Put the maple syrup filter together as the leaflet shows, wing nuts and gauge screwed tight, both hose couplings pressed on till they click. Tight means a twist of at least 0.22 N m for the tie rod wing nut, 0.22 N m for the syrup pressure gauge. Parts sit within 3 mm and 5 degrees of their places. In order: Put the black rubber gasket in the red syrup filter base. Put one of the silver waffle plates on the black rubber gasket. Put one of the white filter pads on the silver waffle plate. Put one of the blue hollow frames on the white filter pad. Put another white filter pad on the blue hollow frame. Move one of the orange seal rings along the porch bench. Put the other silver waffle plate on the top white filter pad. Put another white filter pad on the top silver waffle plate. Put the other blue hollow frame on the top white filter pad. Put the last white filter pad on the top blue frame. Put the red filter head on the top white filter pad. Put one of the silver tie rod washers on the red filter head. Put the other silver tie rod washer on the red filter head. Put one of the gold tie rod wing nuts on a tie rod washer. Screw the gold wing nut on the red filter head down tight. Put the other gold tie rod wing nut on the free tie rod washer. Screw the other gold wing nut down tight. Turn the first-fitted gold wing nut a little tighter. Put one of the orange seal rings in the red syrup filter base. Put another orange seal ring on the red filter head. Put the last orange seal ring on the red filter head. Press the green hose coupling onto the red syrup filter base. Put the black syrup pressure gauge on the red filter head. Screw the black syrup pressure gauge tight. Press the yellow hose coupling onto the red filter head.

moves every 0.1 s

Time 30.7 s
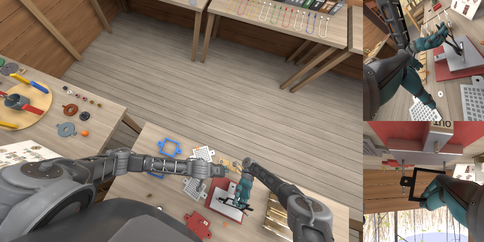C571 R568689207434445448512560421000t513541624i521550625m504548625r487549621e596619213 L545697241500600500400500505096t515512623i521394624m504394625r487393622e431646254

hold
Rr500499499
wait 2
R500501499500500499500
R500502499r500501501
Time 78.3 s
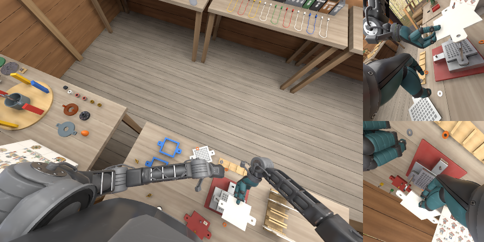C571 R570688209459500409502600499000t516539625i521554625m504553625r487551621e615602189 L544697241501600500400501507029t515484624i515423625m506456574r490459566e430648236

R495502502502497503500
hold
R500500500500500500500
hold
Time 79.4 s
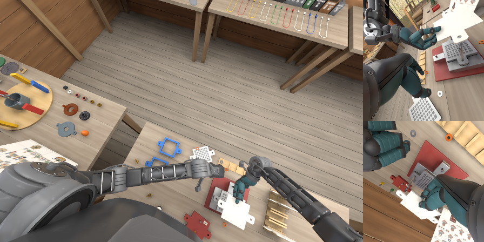C571 R569688209460500408500600500000t515539625i521554625m504553625r487551621e614603190 L544697241501600500400501507029t515484624i515423625m506456574r490459566e430648236

hold
hold
R501504500501499504500
R503508500503498507500
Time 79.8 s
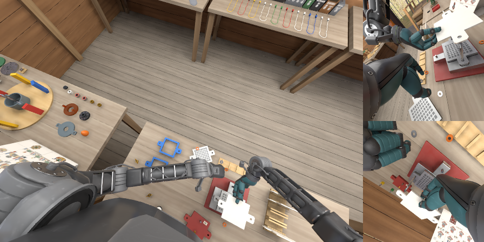C571 R570689209461500408496600501000t515539625i521554625m504553625r487551621e614604190 L544697241501600500400501507029t515484624i515423625m506456574r490459566e430648236

R503509500504498507500
R503508499503499506500
R502506499502499504500
R501503500501499502500
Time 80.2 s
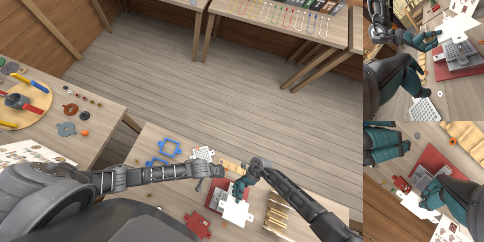C571 R571692209462500407489599505000t515539625i521554625m504553625r487551621e613605190 L544697241501600500400501507029t515484624i515423625m506456574r490459566e430648236

R500501500500500501500t499514495m501493496
R500500500
hold
hold
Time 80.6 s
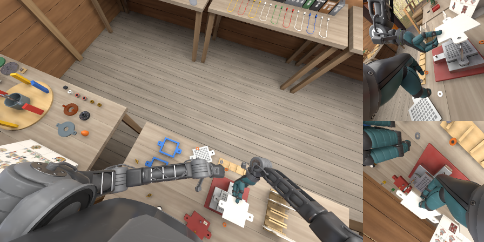C571 R571692209462500407488599505000t515539625i521554625m505552625r487551621e613606190 L544697241501600500400501507029t515484624i515423625m506456574r490459566e430648236

R499502500
R499504499
R500505500
R501504501
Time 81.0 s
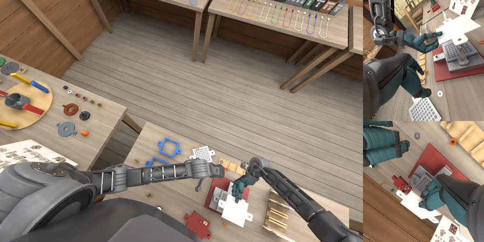C571 R571694209462500407488599505000t515539625i521554625m505552625r487551621e612606191 L544697241501600500400501507029t515484624i515423625m506456574r490459566e430648236

R500503501
R498502499
R499502498
R500502498
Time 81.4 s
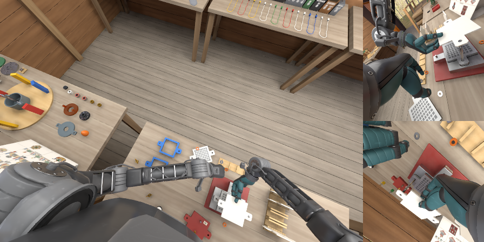C571 R570694209462500407488599505000t515539625i521554625m505552625r487551621e612607191 L544697241501600500400501507029t515484624i515423625m506456574r490459566e430648236

R501504499
R500505500
R499505500
hold
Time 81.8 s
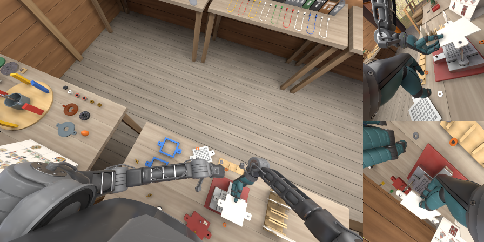C571 R570696209462500407488599505000t515539625i521554625m505552625r487551621e611608192 L544697241501600500400501507029t515484624i515423625m506456574r490459566e430648236

R500501500
hold
hold
R500501500t499507497i499495498m500496498
Rt501500500i500499500m500499500
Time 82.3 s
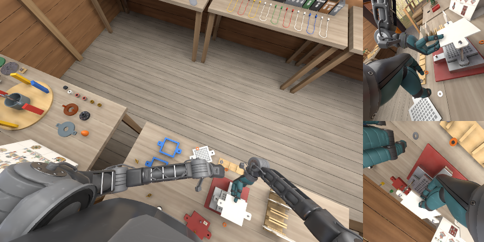C571 R571696209462500407488599505000t515539625i521554625m505552625r487551621e611608192 L544697241501600500400501507029t515484624i515423625m506456574r490459566e430648236

R500501500t500498500i500502500m500502500r500502500
R500501500501501499500t500497500i500505500m500505500r500505500
R500504499505501496500t499494500i500508500m500509500r500508500
R500508499510501493500t499494499i500507500m500508500r500509500
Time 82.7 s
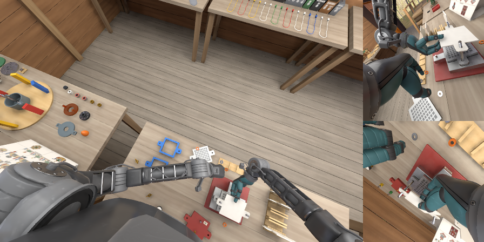C571 R570698209462504408491599508008t515535625i521559625m505557625r487556621e612608191 L544697241501600500400501507029t515484624i515423625m506456574r490459566e430648236

R500510499514501491500t500496499i500503500m500505500
R500511499515502490500t500499500
R500511499515502490500
R500511499515502490500
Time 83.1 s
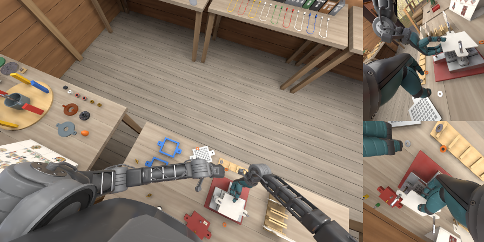C571 R571703209462528412505596528016t515531624i521562625m505562625r487562621e614603184 L544697241501600500400501507029t515484624i515423625m506456574r490459566e430648236

R500511499516502490500
R500511499516502490500
R499511498515502490500m499500500
R499511499514502490500
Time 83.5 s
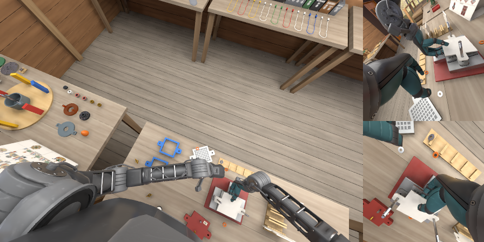C571 R571708209465549420517587546015t515532625i521562625m505562625r487562621e616600177 L544697241501600500400501507029t515484624i515423625m506456574r490459566e430648236

R501508502512501492500
R502505506509501495500e501496498
R505502511
R506498514502500499500
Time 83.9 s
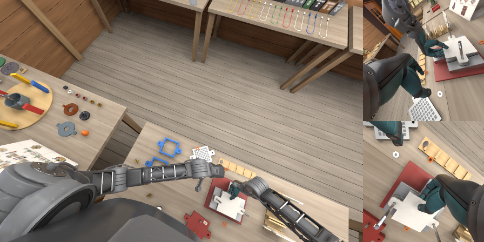C571 R572712211470565430526576559014t515532625i521562625m504560624r487562621e616599175 L544697241501600500400501507029t515484624i515423625m506456574r490459566e430648236

R505488514502500499500m501503501
R505476514504500498500m501504502
R507464512506500497500m500501501
R506458510508499496500
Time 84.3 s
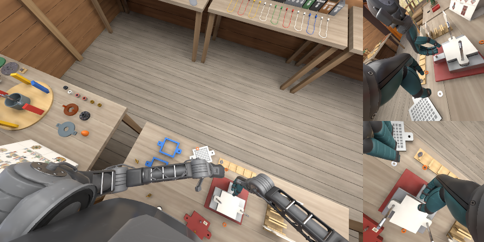C571 R574703217472570434529572563016t515532625i521562625m504563626r487562621e618594173 L544697241501600500400501507029t515484624i515423625m506456574r490459566e430648236

R504453508510499496500m500499499
R502452507511500496500
R502460504509500496500
R501472503506500497500
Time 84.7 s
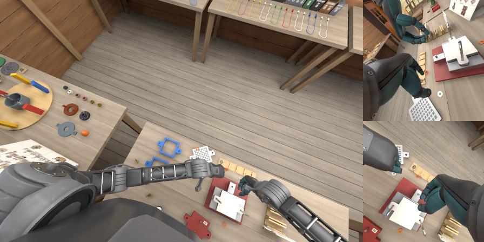C571 R576684220477580445532560574015t515532625i521562625m504562625r487562621e619583162 L544697241501600500400501507029t515484624i515423625m506456574r490459566e430648236

R500485501503500499500
hold
hold
hold
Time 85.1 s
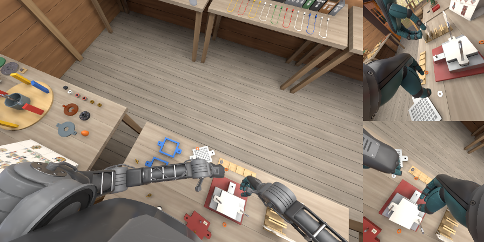C571 R576681221478582447533557575015t515532625i521562625m504562625r487562621e619580160 L544697241501600500400501507029t515484624i515423625m506456574r490459566e430648236

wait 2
L499500502500499500500
L495501506500498501500
L490503512500497501500e491500510
L485504519500495501500e485499517
